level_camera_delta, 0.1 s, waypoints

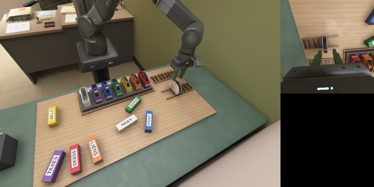R 220 443 514, -1 100 0, -90 -1 -43, 36. Base. Camera 575, 3 75 66, 100 -4 0

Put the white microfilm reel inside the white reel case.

R508512502501499499500 B500500500
